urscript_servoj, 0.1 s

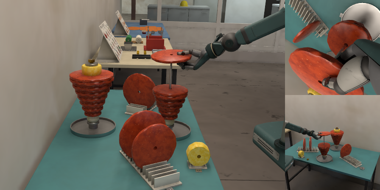R joints -52 -5 125 0 172, 407 433 365, 54 84 12, 17 3 -99, 7, tips 14 35 124, 19 57 125, 4 57 125. Torso joints 474. Base. Camera -987 856 665, 93 -18 -31, -18 -98 2
servoj([-0.9133, -0.0833, 2.1802, -0.0023, 2.9960])
rq_move(235)
set_thumb([0.014, 0.035, 0.124])
set_index([0.019, 0.057, 0.125])
set_middle([0.004, 0.057, 0.125])
set_torso([0.474])
set_base([0.000, 0.000, 0.0000])

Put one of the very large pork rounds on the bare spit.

servoj([-0.9102, -0.0796, 2.1917, -0.0302, 2.9932])
rq_move(255)
set_thumb([0.015, 0.064, 0.110])
set_index([0.020, 0.038, 0.116])
set_middle([0.005, 0.047, 0.120])
